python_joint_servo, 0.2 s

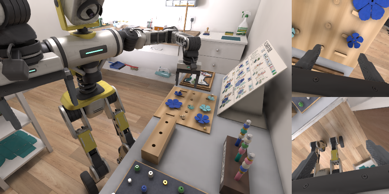R joints -21 131 41 115 -51 86 -135, 352 -247 238, 0 0 -100, 0 -100 0, 110. L joints 59 83 -55 121 -91 95 -23, 341 362 71, 0 0 -100, -87 -50 0, 84. Torso joints 377. Base. Camera 705 -268 457, -61 57 -56, 68 73 0
right.servo_j([-0.366, 2.280, 0.717, 2.001, -0.883, 1.495, -2.354])
right.gripper.move(0.110)
left.servo_j([1.025, 1.456, -0.961, 2.114, -1.591, 1.661, -0.408])
left.gripper.move(0.084)
torso.move(0.377)
base.move(0.000, 0.000, 0.000)

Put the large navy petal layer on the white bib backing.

right.servo_j([-0.367, 2.279, 0.716, 2.002, -0.884, 1.493, -2.354])
left.servo_j([1.106, 1.299, -1.021, 2.151, -1.613, 1.721, -0.348])
